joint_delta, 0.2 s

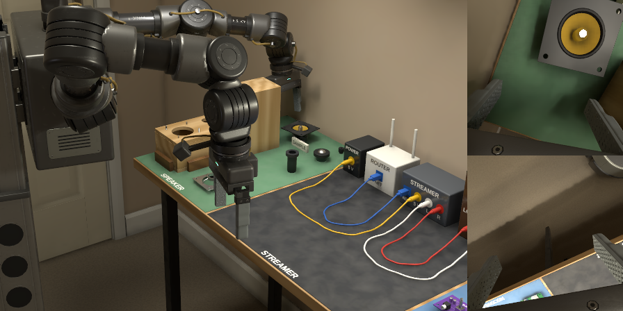R joints 18 129 -28 112 -70 32 102, 260 -627 1072, 0 0 -100, 0 100 0, 110. L joints 92 4 -135 24 -60 46 -120, 727 242 860, 7 -14 -99, -90 -44 1, 99. Torso joints 686. Camera -123 -1767 1782, 29 85 -44, 95 -32 0

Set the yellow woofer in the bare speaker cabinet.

R499500500498500501498500 L525491493508499524498500
